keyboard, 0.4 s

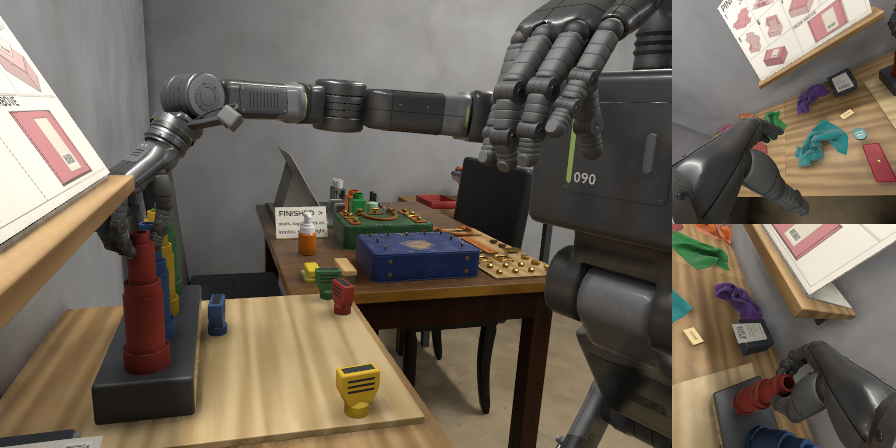R -258 186 663, -1 100 -2, -60 -2 -80, 27, tips 15 24 124, 24 66 125, 6 66 124, -10 43 56, -22 41 51. L 164 28 399, 0 100 0, 84 0 54, 96, tips 15 12 123, 21 -106 124, 4 -106 125, -13 -107 122, -28 -104 102. Base. Camera 434, 0 22 97, 100 -2 0

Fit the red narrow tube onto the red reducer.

R> f10 w1 x15
